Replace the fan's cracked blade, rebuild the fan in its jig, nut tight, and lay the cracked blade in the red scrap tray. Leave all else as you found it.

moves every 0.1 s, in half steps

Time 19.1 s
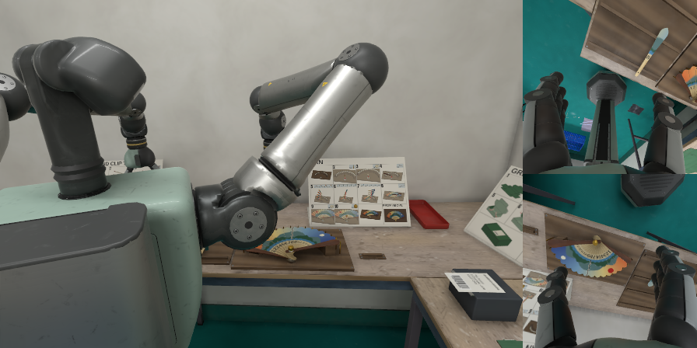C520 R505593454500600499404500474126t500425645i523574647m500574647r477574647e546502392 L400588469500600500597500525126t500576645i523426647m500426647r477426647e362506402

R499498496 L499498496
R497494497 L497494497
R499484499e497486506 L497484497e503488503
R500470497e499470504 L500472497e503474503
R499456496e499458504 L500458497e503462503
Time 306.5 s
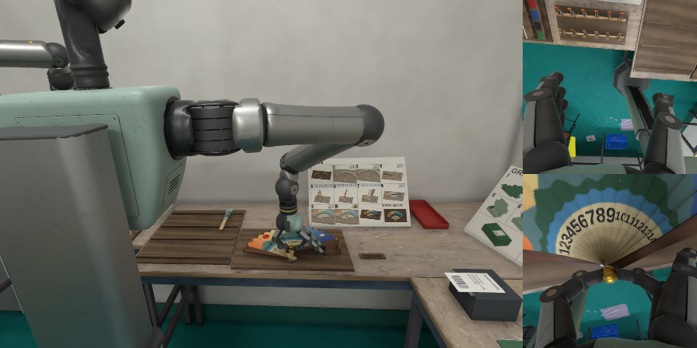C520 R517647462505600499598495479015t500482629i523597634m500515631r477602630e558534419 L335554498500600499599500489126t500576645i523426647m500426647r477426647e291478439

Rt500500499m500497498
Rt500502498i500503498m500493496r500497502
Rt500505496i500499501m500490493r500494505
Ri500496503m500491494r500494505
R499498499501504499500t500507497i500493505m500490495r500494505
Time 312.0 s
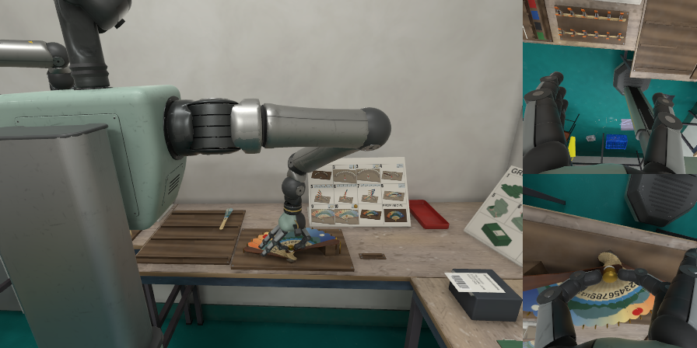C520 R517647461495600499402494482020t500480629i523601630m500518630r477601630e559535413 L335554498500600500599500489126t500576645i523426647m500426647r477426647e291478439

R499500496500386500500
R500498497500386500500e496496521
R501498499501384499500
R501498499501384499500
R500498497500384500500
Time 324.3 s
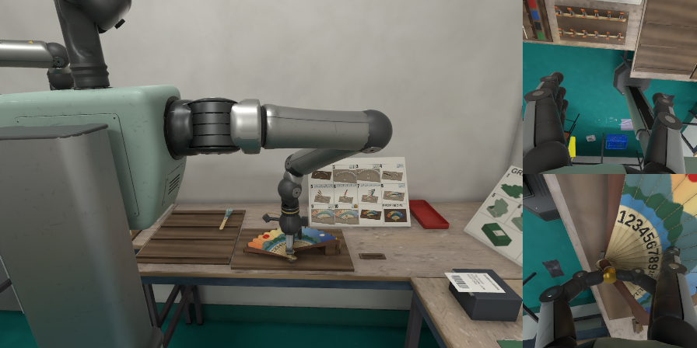C520 R517647462501600505521495598013t500483628i523584643m500514630r477581644e559536411 L335554498500600499599500489126t500576645i523426647m500426647r477426647e291478439

hold
Rt500503499i500502499m500495498
Rt500501500i500501500m500499500
Rt500499500m500501500
hold
Rt500499499i500499500m500500499
Rt500498500i500501500m500501500r500501499
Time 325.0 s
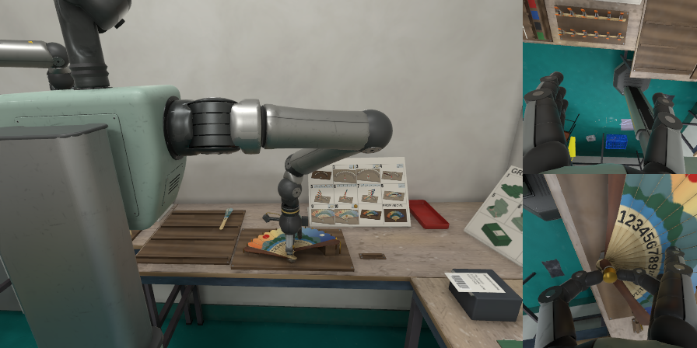C520 R517647462501600505521495598017t500482629i523584643m500516631r477581644e559536411 L335554498500600500599500489126t500576645i523426647m500426647r477426647e291478439

Rt500497500i500502499m500502500r500504498
Ri500501500m500503500
R499500499500474500500t500499500i500503498m500502500r500504498
R499500499500428500500i500508494r500508494
R499498499500396500500r500512491
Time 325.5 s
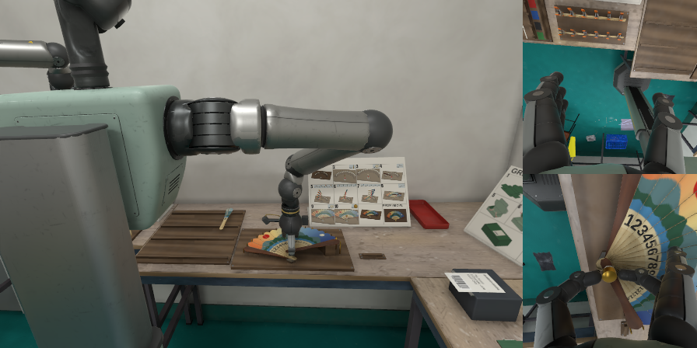C520 R517647462499600505497495600022t500480628i523588641m500519631r477587641e559536411 L335554498500600499599500489126t500576645i523426647m500426647r477426647e291478439

R499498499500386500500i500510493r500513490
R499498499500386500500t500500501i500510492r500510493
R500498497500384500500i500508493r500506495
R499500496500384500500r500503497e500492511
R499500496500384500500r500501499
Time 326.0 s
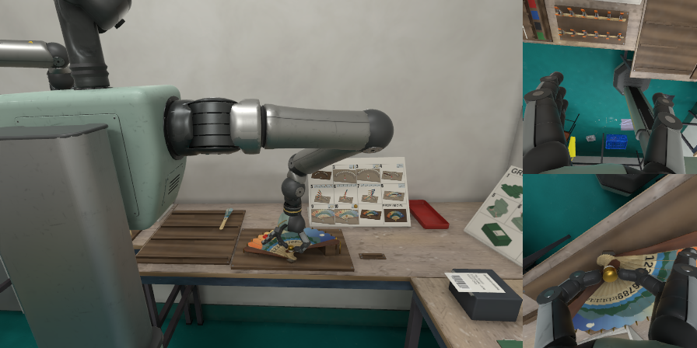C520 R516647461495600502411495544022t500479629i523598633m500519631r477600632e559535411 L335554498500600499599500489126t500576645i523426647m500426647r477426647e291478439

R499498499500384500500r500504496
R500498497500386500500i500507494r500504496
R500498497500384500500r500504496
R499498499500382500500i500504496r500502498
R500498497500382500500e494496525
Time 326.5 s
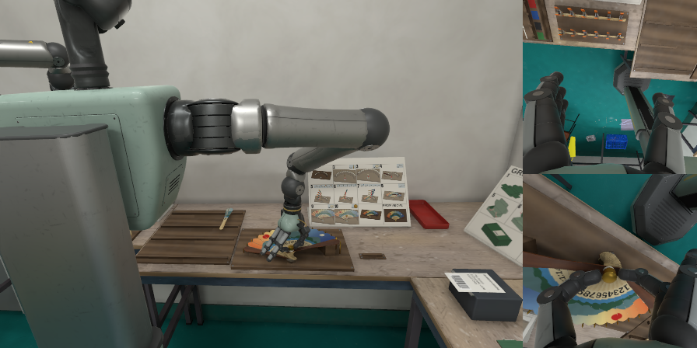C520 R517647461495600496420494441022t500479629i523603629m500519631r477599632e559535415 L335554498500600500599500489126t500576645i523426647m500426647r477426647e291478439

R500498497500386500500
R499498499501386499500
R500500497500384500500r500502498
R501498499500382500500
R501498499500384500500e496494516
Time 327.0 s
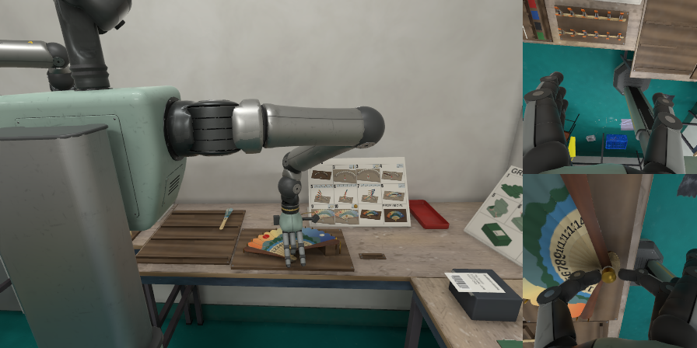C520 R517647461501600495515494401022t500479629i523602629m500519631r477597634e558535418 L335554498500600500599500489126t500576645i523426647m500426647r477426647e291478439

R500498497500386500500r500505495
R500498500500384500500
R499500499500384500500
R500500500500382500500
R501498499500408500500
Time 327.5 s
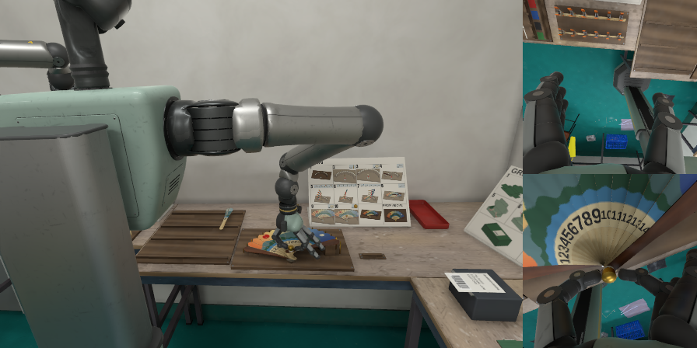C520 R517647462505600498594495467022t500479629i523602629m500519631r477598633e558534420 L335554498500600499599500489126t500576645i523426647m500426647r477426647e291478439

R500498497500458500500
hold
hold
hold
Rt500504500m500496500
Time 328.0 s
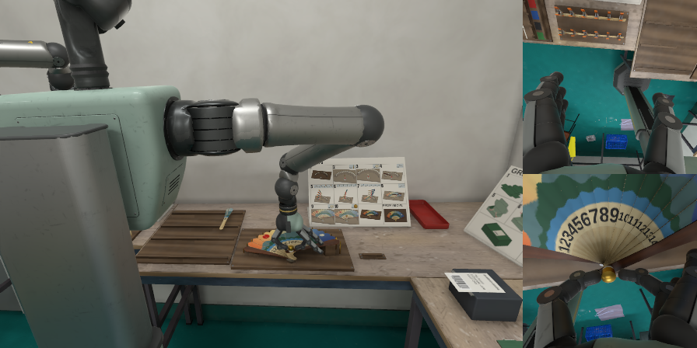C520 R517647461505600499599495485022t500479629i523602629m500519631r477598633e558534419 L335554498500600499599500489126t500576645i523426647m500426647r477426647e291478439

Rt500505500m500495500
Rm500495500
Rt500499500m500499500
Rt500501498i500499501m500496497r500504496
Rt500504497i500496504m500492495r500501499
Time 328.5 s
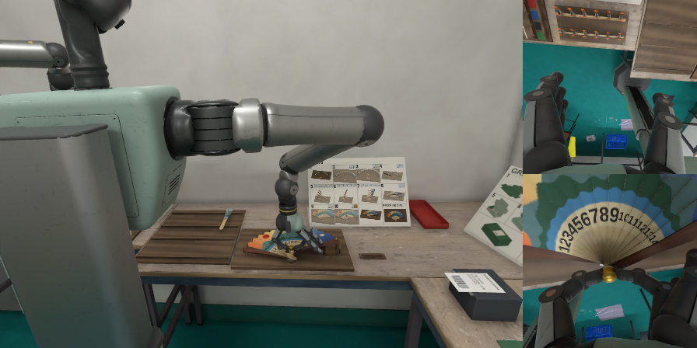C520 R517647461505600499599495485016t500482629i523602629m500515630r477598634e558534419 L335554498500600499599500489126t500576645i523426647m500426647r477426647e291478439

Rt500506496i500494505m500490494r500497502
Ri500494505m500491496r500495504
R499498499501512499500t500506497i500494505m500491496r500496503e500496506
R499498499501534499500t500506498i500494505r500498502
R499498499500562500500i500493505r500498501
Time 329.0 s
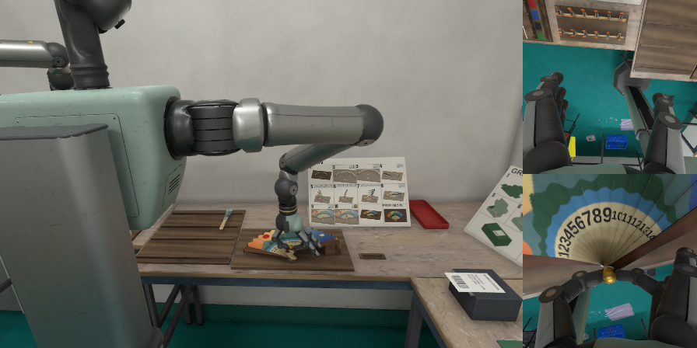C520 R517647461505600498595494468014t500483628i523594637m500514630r477591639e558534420 L335554498500600500599500489126t500576645i523426647m500426647r477426647e291478439

R500498497501588501500i500493505r500498501
R500498497501606501500e499502501
R500498497500610500500i500496502
R499498499500612500500i500498501r500503498
R499498499500612500500
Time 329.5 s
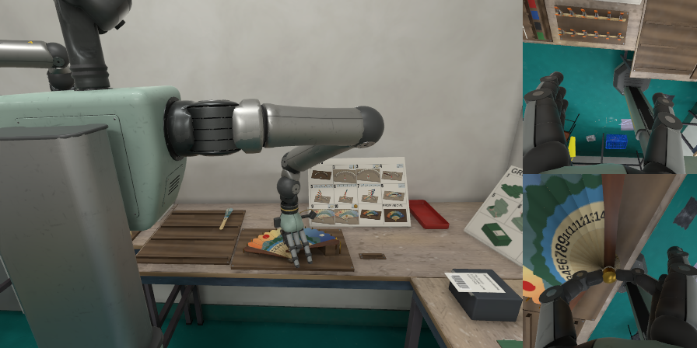C520 R517647461501600495526495404014t500483628i523586641m500514630r477585643e558534419 L335554498500600499599500489126t500576645i523426647m500426647r477426647e291478439

R499498499500612500500i500497502e500500497
R499498499500610500500
R499498499500612500500
R499498499500610500500
R499498499501612499500i500501499
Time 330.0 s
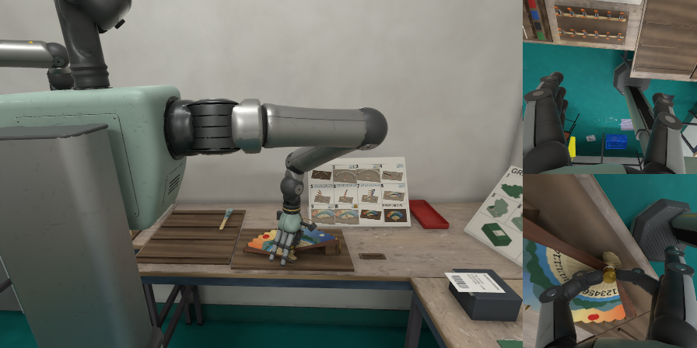C520 R517647461496600496430494429014t500483629i523584643m500514630r477585642e558535416 L335554498500600499599500489126t500576645i523426647m500426647r477426647e291478439

R499498499501610499500
R499498499500612500500i500500499e503494492
R499498499500612500500i500498501
R499498501500610500500i500496502
R500498500501612501500
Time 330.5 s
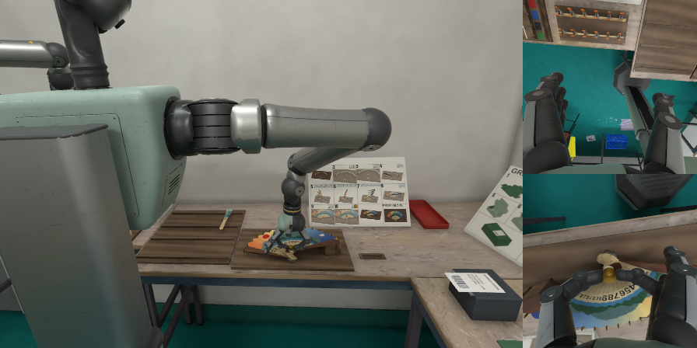C520 R516647462495600501403495525014t500483629i523582644m500514630r477585642e559535412 L335554498500600499599500489126t500576645i523426647m500426647r477426647e291478439

R501498499501610501500
R501498499500610500500
R500498500500610500500i500498501
R499498499500612500500
R499498499500612500500e499502507
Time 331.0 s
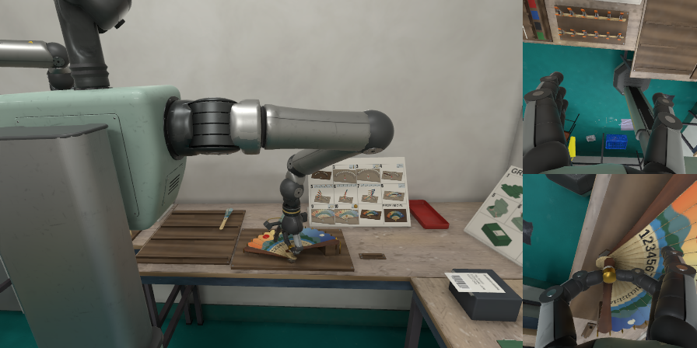C520 R517647462498600505472495596014t500483629i523579645m500514630r477585642e559536410 L335554498500600499599500489126t500576645i523426647m500426647r477426647e291478439

R501498499500610500500
R501498499501586499500
R500498497501542499500
R499498499500512500500
hold
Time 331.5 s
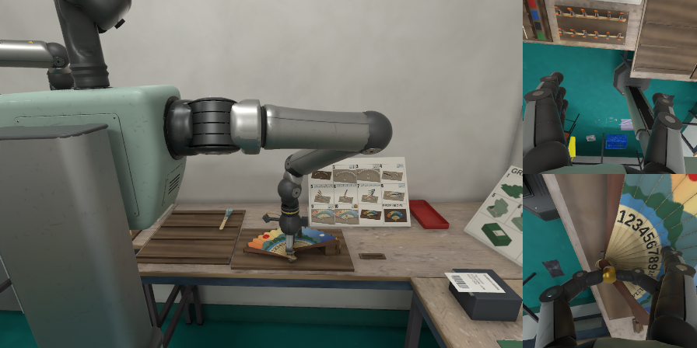C520 R517647462501600505522495597014t500483629i523579645m500514630r477585642e559536411 L335554498500600499599500489126t500576645i523426647m500426647r477426647e291478439

hold
Rt500503499m500495498r500502499
Rt500501500m500499500r500501500
Rt500499500m500501500
hold
Rt500499499m500501499r500499500
Rt500498500i500502499r500500501
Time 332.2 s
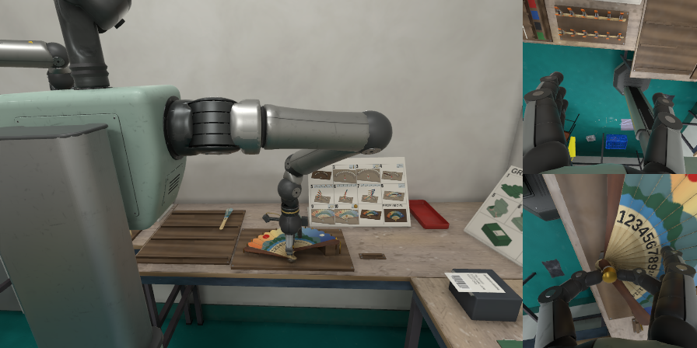C520 R517647462501600505522495598017t500481629i523579645m500516630r477585642e559536411 L335554498500600500599500489126t500576645i523426647m500426647r477426647e291478439

Rt500497500i500503499m500502500r500502499
Rm500502500
R499498499500476500500t500499500
R499498499500434500500i500501499r500502499
R500500497500404500500i500508495r500507495e500494500
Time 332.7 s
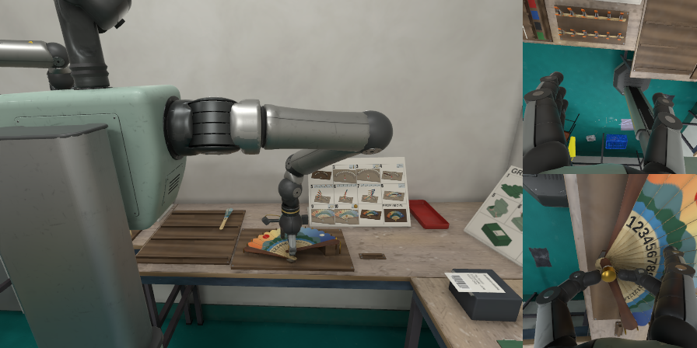C520 R517647462499600505490495599022t500479629i523582644m500518630r477587641e559536411 L335554498500600499599500489126t500576645i523426647m500426647r477426647e291478439

R499500496500392500500
R499498499500392500500i500511493r500508494
R497498497500394500500i500511492r500509493
R497498497500394500500i500510492r500508494
R499500496500392500500i500508494r500506495
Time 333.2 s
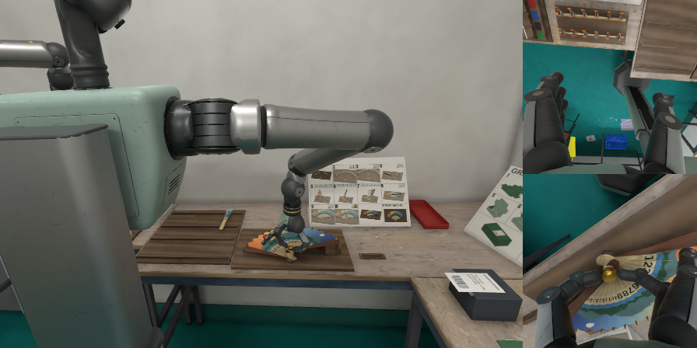C520 R516647462495600502411495545022t500479629i523598633m500518630r477600632e559535410 L335554498500600500599500489126t500576645i523426647m500426647r477426647e291478439

R500500497500392500500i500505496r500503497e497496517
R500498497500394500500i500503497r500502498
R500496500500394500500r500502498
R499498496499394499500i500501499r500504496
R500498497500394500500
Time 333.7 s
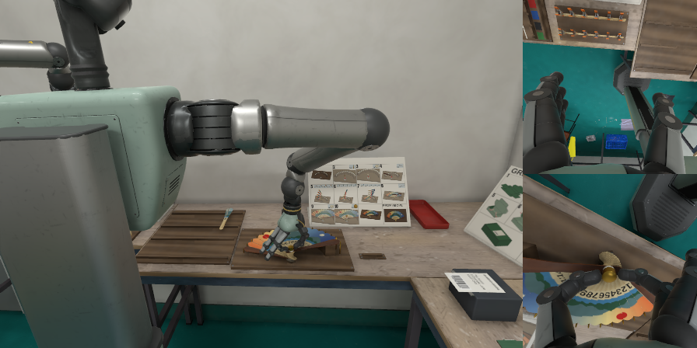C520 R516647461495600497414494449022t500479629i523602629m500518630r477600632e559535414 L335554498500600500599500489126t500576645i523426647m500426647r477426647e291478439

R500498497500394500500
R499500499500394500500r500503498e496496521
R499500499501392499500
R501498499501418499500
R501498496500462500500
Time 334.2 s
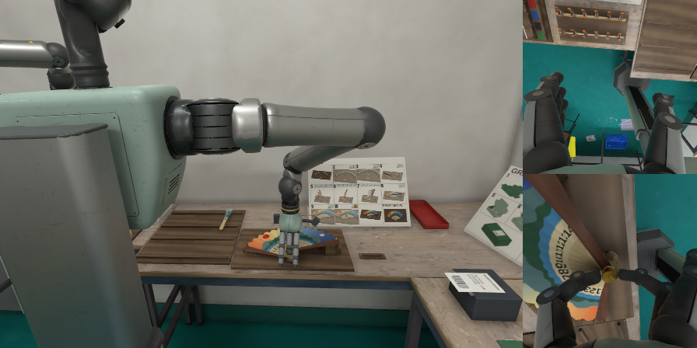C520 R517647461499600495484495402022t500479629i523602629m500518630r477602630e558535418 L335554498500600499599500489126t500576645i523426647m500426647r477426647e291478439

R499498499500490500500
hold
hold
Rt500504500m500497500
Rt500505500m500495500
hold
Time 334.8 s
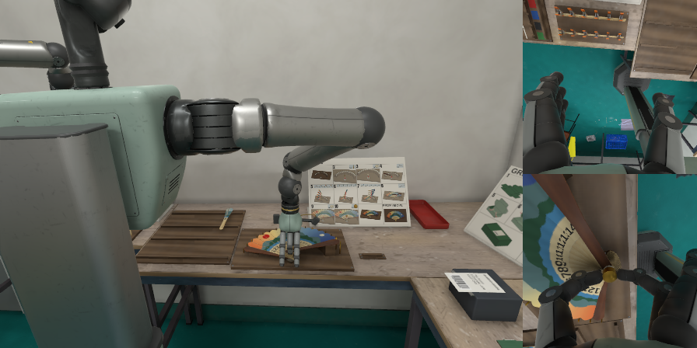C520 R517647461499600495485495401017t500482629i523602629m500516631r477602629e558535418 L335554498500600499599500489126t500576645i523426647m500426647r477426647e291478439

Rt500499500m500499500
Rt500505497i500497502m500490495r500497502
Rt500511493i500494505m500481488r500494505
Rt500516489i500494505m500476482r500494505
Rt500515490i500494505m500478484r500494505
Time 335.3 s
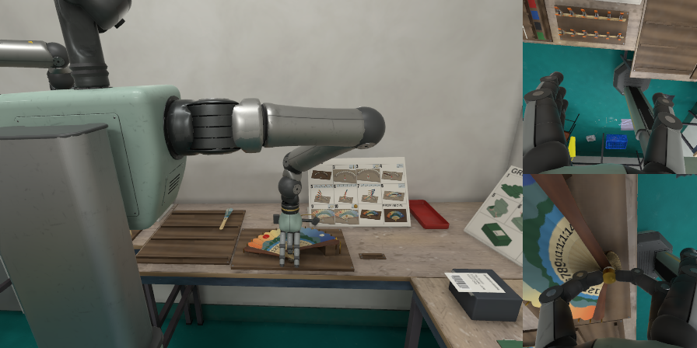C520 R517647461499600495485495401012t500484627i523597634m500513628r477597634e558535418 L335554498500600499599500489126t500576645i523426647m500426647r477426647e291478439

Rt500516491i500494505m500477485r500494505
Rt500515492i500493505r500493505
Ri500493504r500493504
Ri500493504m500476485r500493504
Ri500493504r500493504
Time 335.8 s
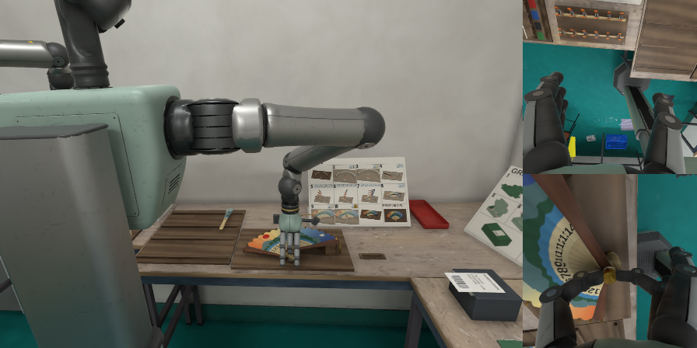C520 R517647461499600495485495401012t500484627i523587640m500514629r477587640e558535418 L335554498500600499599500489126t500576645i523426647m500426647r477426647e291478439

R500498497500512500500i500493504r500493504
R500500497500534500500i500493504r500493504
R499500499500556500500
R499500499500572500500
R499500499500576500500e501500496
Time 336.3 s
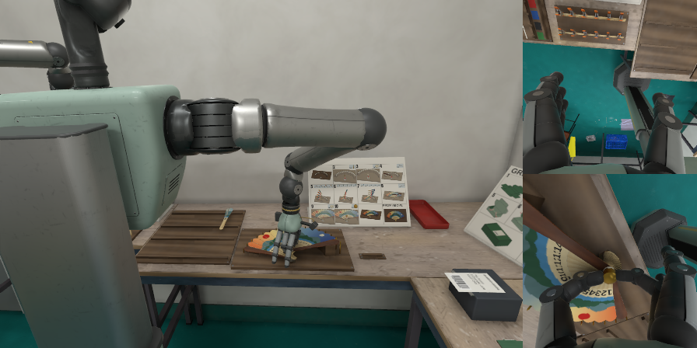C520 R516648461497600495443494418012t500484627i523579645m500513629r477579645e558535417 L335554498500600499599500489126t500576645i523426647m500426647r477426647e291478439

R499500499500568500500
R500500500500554500500
R501502499500542500500
R500502497501538499500
R499500499501536499500
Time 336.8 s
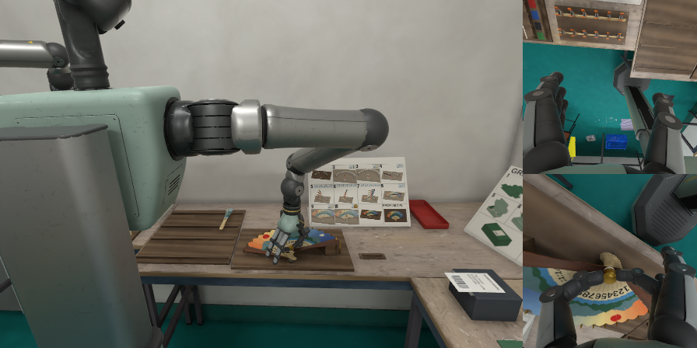C520 R516648461496600497413495452012t500484627i523579645m500514629r477579645e559535415 L335554498500600500599500489126t500576645i523426647m500426647r477426647e291478439

R499500499500534500500
R500500500501536501500
R500500500501536501500
R500500497500536500500
R500500497500534500500
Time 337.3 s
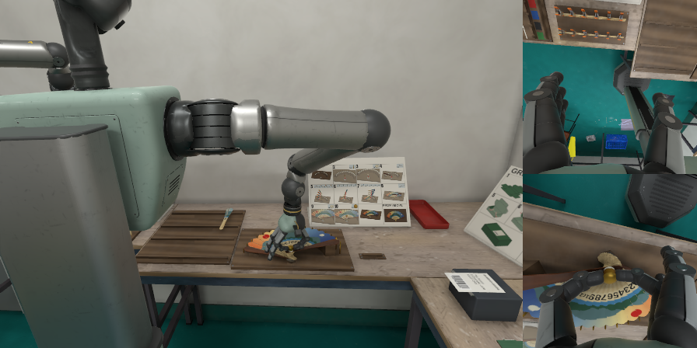C520 R516648461495600499402494483012t500484627i523579645m500514629r477579645e559536413 L335554498500600499599500489126t500576645i523426647m500426647r477426647e291478439

R499500499500536500500e500496503
R500500500500536500500
R500500500500536500500
R500500497500534500500
R500500497500534500500
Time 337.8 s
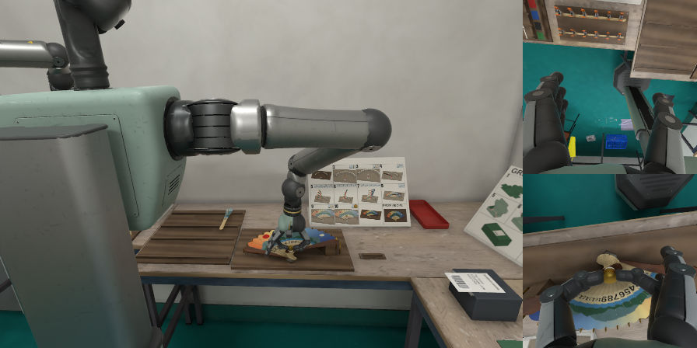C520 R516648462494600501402494516012t500484627i523579645m500514629r477579645e559535412 L335554498500600499599500489126t500576645i523426647m500426647r477426647e291478439

R500500500500536500500
R500500500501536499500
R500500497501536499500
R500500497500536500500
R500500500500530500500
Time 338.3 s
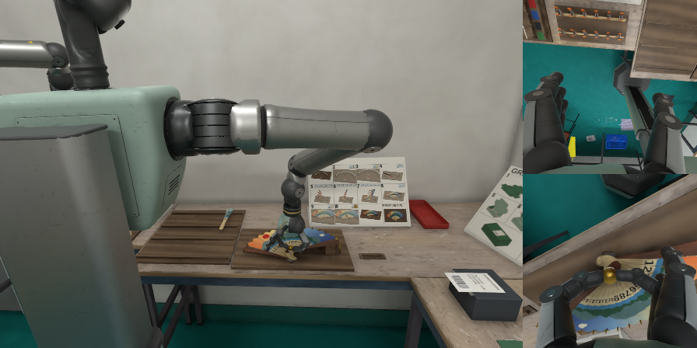C520 R516648462495600502412495548012t500484627i523579645m500514629r477579645e559536411 L335554498500600499599500489126t500576645i523426647m500426647r477426647e291478439

R500498497500500500500
hold
hold
hold
hold
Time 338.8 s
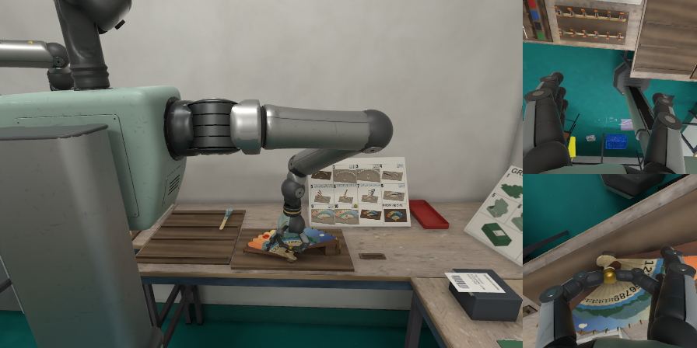C520 R516648462495600502411494545012t500484627i523579645m500514629r477579645e559536411 L335554498500600499599500489126t500576645i523426647m500426647r477426647e291478439

hold
R500500500500506500500
R500500500500514500500
R499500499500518500500
R499500499500518500500
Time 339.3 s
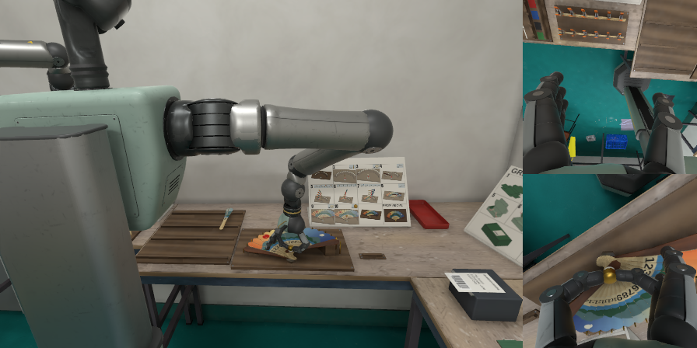C520 R516648462495600503415494552012t500484627i523579645m500514629r477579645e559536411 L335554498500600500599500489126t500576645i523426647m500426647r477426647e291478439

R500500497500516500500
R500500497501516499500
R500500500501512499500
R500500500500508500500
R499500499500506500500
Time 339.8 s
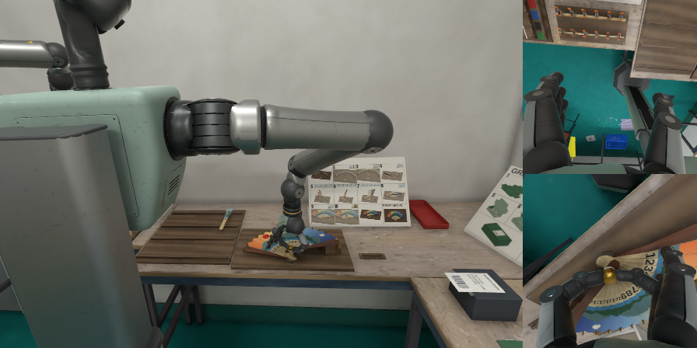C520 R516648462496600504422494562012t500484627i523579645m500514629r477579645e559536410 L335554498500600500599500489126t500576645i523426647m500426647r477426647e291478439

R499500499500506500500
R499500499500506500500
R501500499500506500500
R501500499500506500500
R499500499500506500500
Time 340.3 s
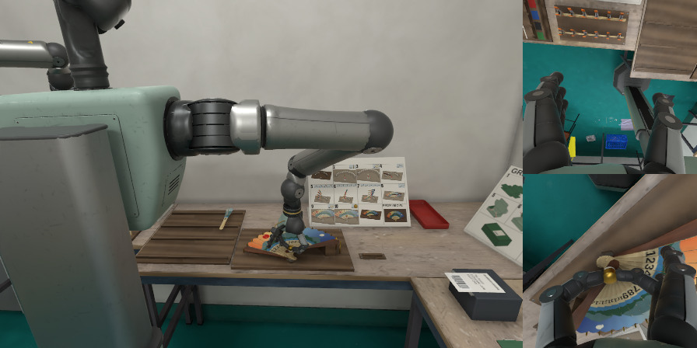C520 R516648462496600504425495566012t500484627i523579645m500514629r477579645e559536410 L335554498500600499599500489126t500576645i523426647m500426647r477426647e291478439

R499500499500506500500
R499500499500506500500
R500500500500506500500
R500500500500508500500
R500500500500512500500
